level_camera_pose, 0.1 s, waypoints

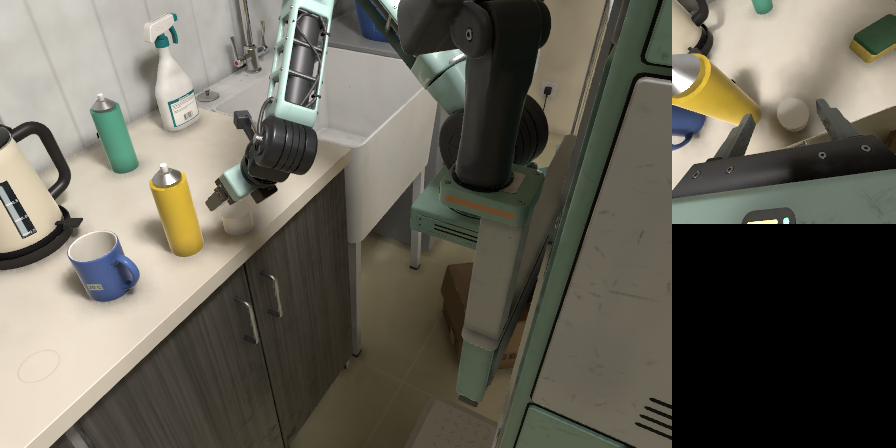R -212 533 766, -54 68 49, 68 0 74, 86. Camera 1510, -3 63 78, 100 5 0
R447633442446568549568500574086

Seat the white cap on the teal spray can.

R446637443447569550568500573086
